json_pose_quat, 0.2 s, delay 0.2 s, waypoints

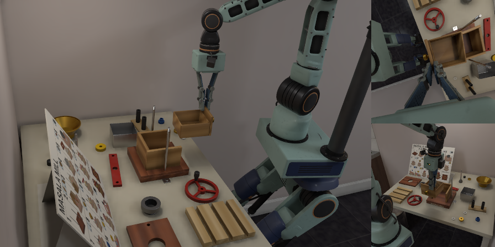R 339 -37 217, -3 12 -99, 99 13 -2, 7. Camera 648 1057 783, -19 -85 -50, -98 16 11
{"arm": {"position": [0.339, -0.037, 0.217], "rotation": [0.051, -0.657, -0.751, -0.033], "gripper": 0.007}}

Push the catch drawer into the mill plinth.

{"arm": {"position": [0.323, -0.032, 0.137], "rotation": [0.053, -0.650, -0.757, -0.035], "gripper": 0.000}}
